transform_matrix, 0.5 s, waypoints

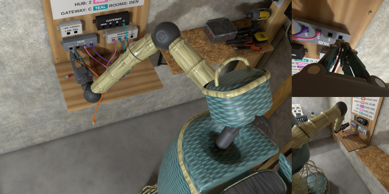R 860 231 1046, 98 3 21, -3 100 -1, 12. Base. Camera -175 522 2260, 45 -35 -82, -46 -88 12
matrix: 0.212 -0.031 0.977 0.860 -0.003 0.999 0.033 0.231 -0.977 -0.010 0.212 1.046; gripper: 0.012
base: 0.000 0.000 0.000

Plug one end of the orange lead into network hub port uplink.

matrix: 0.213 -0.032 0.977 0.860 -0.003 0.999 0.033 0.231 -0.977 -0.010 0.212 1.046; gripper: 0.000
